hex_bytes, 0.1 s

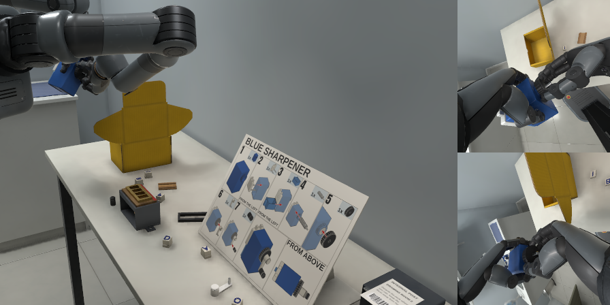R -451 300 1383, -83 -9 55, 17 90 41, 38, tips 16 18 124, 26 72 125, 6 73 125, -13 40 61. L -494 306 1397, -40 79 -47, -40 -61 -68, 51, tips 17 -15 124, 27 -82 125, 6 -83 125, -16 -83 121. Base. Camera 661, 1 37 93, 100 -3 0

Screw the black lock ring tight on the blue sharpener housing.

7FC8077FF8057FEA90C297FF81D7F47FF7ED7FC8007F27FB7FF8077EC8008008008008008009F08008008008008008008008008008007FF7F4800800800
